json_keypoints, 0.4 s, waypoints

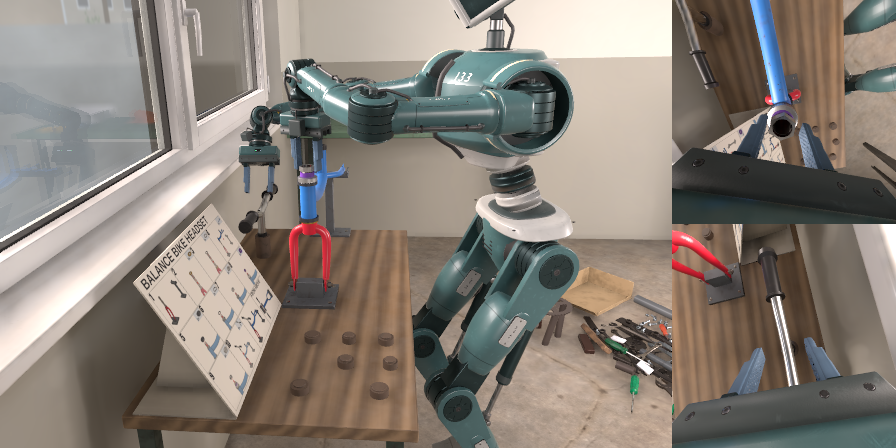R 578 -314 209, 10 45 -89, 97 -23 -1, 56. L 457 -32 341, -2 -2 -100, -78 62 0, 45. Base. Camera 562 1264 662, -12 -93 -34, -99 14 -2
{"right": {"points": [565.8, -367.9, 315.7, 540.6, -305.2, 209.4, 614.5, -322.8, 208.7]}, "left": {"points": [458.9, -28.9, 461.1, 431.1, -11.7, 341.1, 482.1, -51.9, 341.1]}, "base": [0.0, 0.0, 0.000]}

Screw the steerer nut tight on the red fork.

{"right": {"points": [565.8, -367.9, 315.8, 540.7, -305.2, 209.6, 614.6, -322.9, 208.9]}, "left": {"points": [459.8, -29.4, 461.5, 430.0, -14.1, 341.8, 484.0, -50.1, 341.3]}}
